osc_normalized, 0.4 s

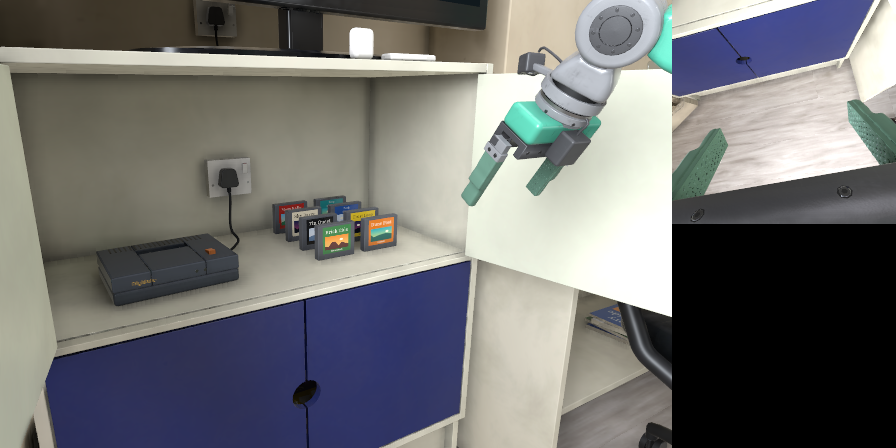R 492 -97 816, 55 0 -84, 0 -100 0, 110. Base. Camera 68 404 941, 83 -48 -27, -50 -86 0

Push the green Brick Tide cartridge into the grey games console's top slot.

[0.000, -0.001, -0.231, 0.000, 0.000, 0.000, -1.00, 0.000, 0.000, 0.000]
